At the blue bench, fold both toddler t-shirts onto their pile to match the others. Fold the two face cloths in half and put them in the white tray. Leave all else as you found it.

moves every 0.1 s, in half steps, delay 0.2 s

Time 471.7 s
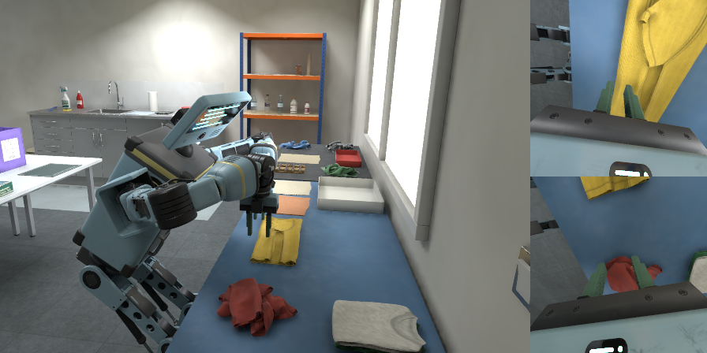C516 R495625528500600500599500483045e444580470 L494645611500600500599500484020e498584688

L502500499
R498504505499508498500 L512498492500508500500
R497508512501516497500 L522496486500516500504
R496510521503522497500 L534494478499522503500
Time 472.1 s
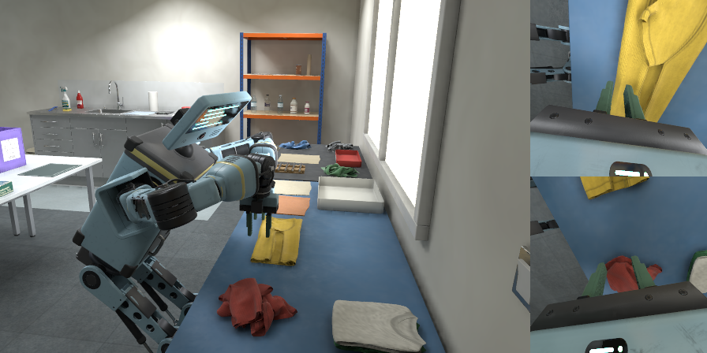C516 R495625528500600500599500483045e444580470 L494645611500600500599500484020e498584688

R494514527502528495500 L542494472499528503505
R494516527500530496500 L543494469501532502500
R494516527500532496500 L542494468500532500503
R496516526501532493500 L540496467498530501500
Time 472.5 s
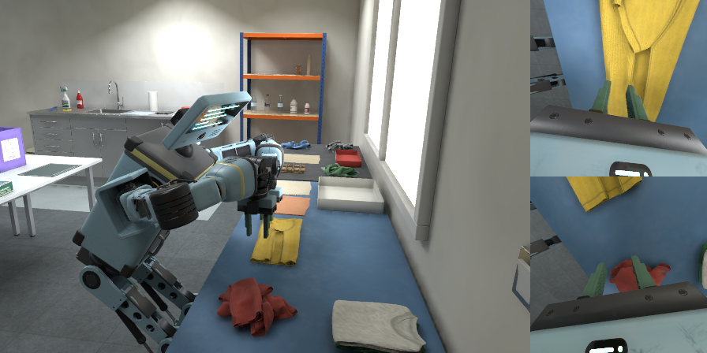C516 R494628532503600501593497465045e445580470 L503643606498600500594502465028e500585684

R496518526501530493497 L536498468499530503503
R496518526502530495497e509492509 L534498467501532502500e509500461
R498518525502532495500 L531498466500532500503e505500463
R498516525502532495500 L528498465498530501500e505504463
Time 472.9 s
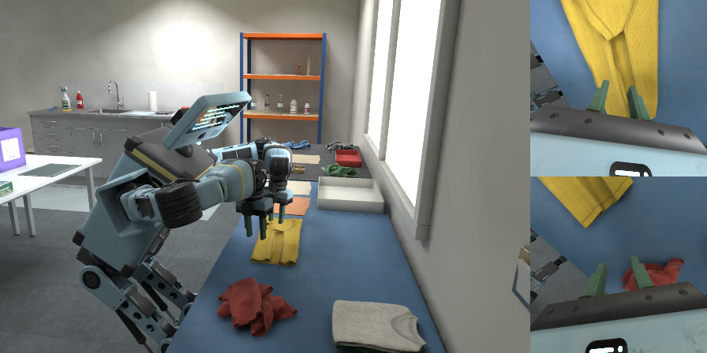C516 R493631538508600500582493443042e447580472 L511643598496600500582503443034e502587676

R498518525502530495500 L525500467498530501503e504506465
R499520527502530495500 L520500467498532501500e503504463
R500522524502530495500 L516502467499532503500
R503520525504530494500 L513500466499530503500
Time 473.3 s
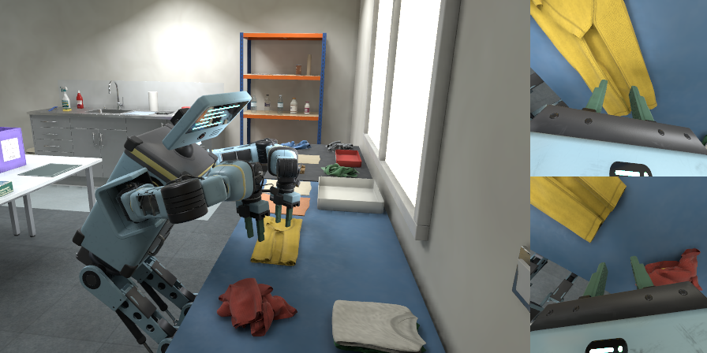C516 R493635544512599499566491425042e450578475 L517642591495600501566504425040e503588667

R501520526504532494500 L510504465499530503500
R501520526506530493500 L510508463496530502500
R501522526506530495500 L508510464496530502500
R501524526505530496500 L508512464497532503500
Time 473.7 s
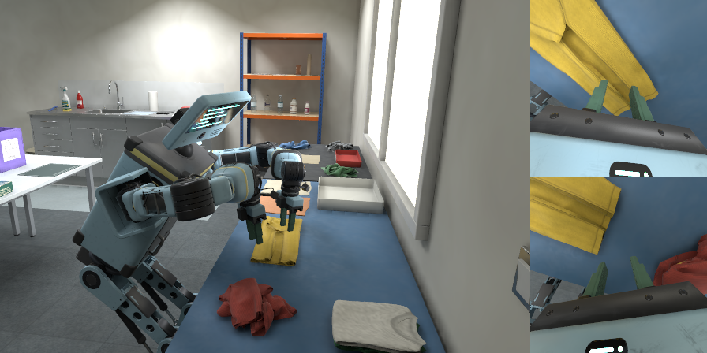C516 R493639549515599498548490413042e455578478 L519643584493600501549504413040e503590658

R503524525506530493500 L508516464497532503500
R503524525506530493500 L505520463497530503500
R503524525506530495500e520500524 L502520460497530503500
R503524527506530495500e522502525 L502520460497530503500e492510453
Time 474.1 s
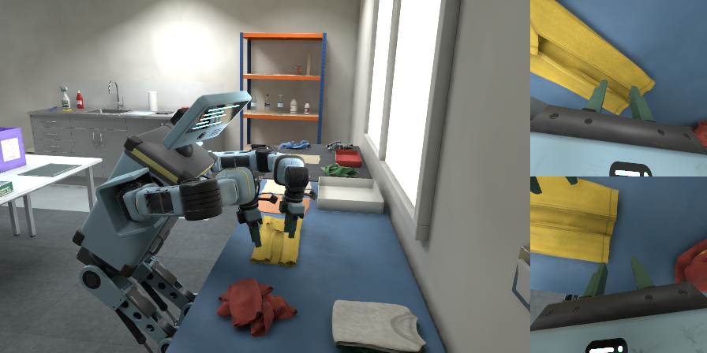C516 R493645555520598498524493403042e459580482 L521646575490600501524503403040e503593649

R505526526506532493500e525508526 L502522460497530503503e489510452
R504526524506532493500 L500524461496530502500e489512450
R504526523505528496500 L498528461499530503500
R503522521505522496500 L497520469498524501500
